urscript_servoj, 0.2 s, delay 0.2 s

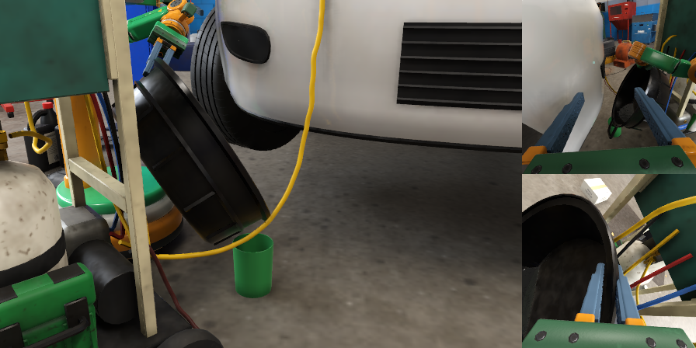R joints 5 -6 -7 103 -66 -106 -142, 305 -326 592, -2 -84 -54, -78 -33 53, 14. L joints -66 20 41 140 126 -59 91, 231 137 716, 61 -77 -18, -79 -62 1, 80. Torso joints 529. Camera 704 -1255 720, -16 93 -34, 99 17 0
servoj([0.0850, -0.1057, -0.1236, 1.8047, -1.1473, -1.8452, -2.4740]) # right
rq_move(209) # right
servoj([-1.1470, 0.3531, 0.7230, 2.4486, 2.2005, -1.0308, 1.5941]) # left
rq_move(0) # left
set_torso([0.529])

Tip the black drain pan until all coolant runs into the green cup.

servoj([0.0934, -0.1160, -0.1329, 1.8180, -1.1640, -1.8655, -2.4863]) # right
rq_move(255) # right
servoj([-1.1473, 0.3509, 0.7234, 2.4458, 2.2028, -1.0345, 1.5899]) # left
